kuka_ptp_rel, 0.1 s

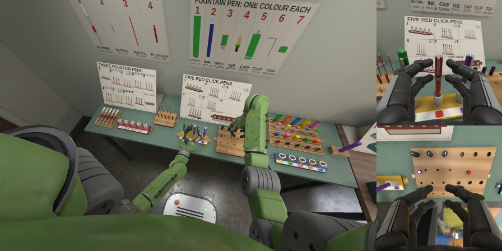R joints -2 -3 54 52 134 130 -135, 532 -178 131, 0 1 -100, 2 -100 -1, 23, tips 18 -19 146, 18 19 146, -18 19 146, -18 -19 147. L joints -26 -15 -3 85 32 31 46, 517 70 102, 99 -15 -2, -15 -99 0, 25, tips 19 20 146, 18 -20 146, -18 -20 146, -18 20 146. Torso joints 806. Base. Camera 99 15 840, 51 11 -86, 22 -98 0

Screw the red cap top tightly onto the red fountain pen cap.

R: PTP_REL {A1 3.05, A2 0.86, A3 -0.94, A4 -0.84, A5 0.94, A6 -1.50, A7 -1.86}
R: GRIP(22.4)
L: GRIP(25.2)
